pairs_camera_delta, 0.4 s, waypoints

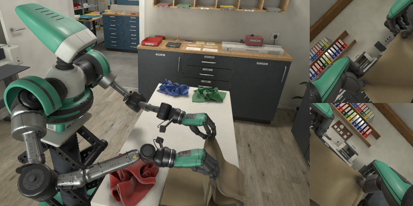R 185 233 743, 67 72 18, 74 -61 -29, 1, tips 19 44 122, 20 61 127, 4 58 127, -13 50 121, -27 52 109. L 230 141 920, 67 72 17, -63 43 65, 1, tips 15 -32 125, 21 -48 125, 3 -48 126, -13 -47 122, -28 -49 110. Base. Camera 1520, 2 -88 -47

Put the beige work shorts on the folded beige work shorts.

R: position x=-96 y=+64 z=+61 rotation rx=+2.2 ry=-3.9 rz=+7.4 grip=-1 thumb thumb_x=+0 thumb_y=+24 thumb_z=-12 index index_x=+0 index_y=-24 index_z=-10 middle middle_x=+0 middle_y=-12 middle_z=-6 ring ring_x=+0 ring_y=+0 ring_z=+0 little little_x=+0 little_y=+0 little_z=+0 | L: position x=-97 y=+64 z=+62 rotation rx=+2.4 ry=-4.2 rz=+7.9 grip=-1 thumb thumb_x=+4 thumb_y=-35 thumb_z=-16 index index_x=-2 index_y=+18 index_z=-9 middle middle_x=+2 middle_y=+10 middle_z=-5 ring ring_x=+0 ring_y=+1 ring_z=+0 little little_x=+0 little_y=+0 little_z=+0 | base forward=+0 left=+0 turn_left=+0.0
